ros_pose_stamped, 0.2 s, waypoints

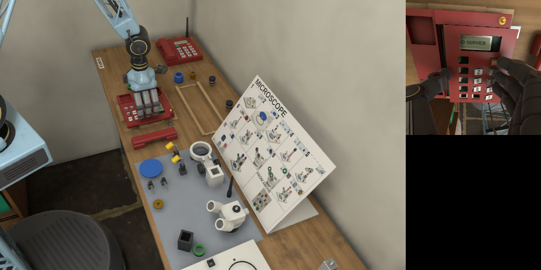R 589 24 61, 0 0 -100, -38 -92 0, 81, tips 0 -54 176, 30 51 178, 0 51 178, -30 51 178. Base. Camera 21 -802 933, 51 46 -72, 70 -71 5
pose: {position: {x: 0.5891, y: 0.0240, z: 0.0608}, orientation: {x: -0.981, y: 0.195, z: 0.000, w: 0.002}}
gripper: {position: 0.0814}
thumb: {thumb_x: 0.0000, thumb_y: -0.0539, thumb_z: 0.1760}
index: {index_x: 0.0303, index_y: 0.0512, index_z: 0.1781}
middle: {middle_x: 0.0000, middle_y: 0.0508, middle_z: 0.1782}
ring: {ring_x: -0.0303, ring_y: 0.0515, ring_z: 0.1782}
base: {forward: 0.0000, left: 0.0000, turn_left: 0.000}

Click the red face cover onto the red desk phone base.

pose: {position: {x: 0.5888, y: 0.0242, z: 0.0601}, orientation: {x: -0.981, y: 0.195, z: 0.000, w: 0.002}}
gripper: {position: 0.0817}
thumb: {thumb_x: 0.0000, thumb_y: -0.0545, thumb_z: 0.1756}
index: {index_x: 0.0303, index_y: 0.0514, index_z: 0.1781}
middle: {middle_x: 0.0000, middle_y: 0.0512, middle_z: 0.1782}
ring: {ring_x: -0.0303, ring_y: 0.0518, ring_z: 0.1782}
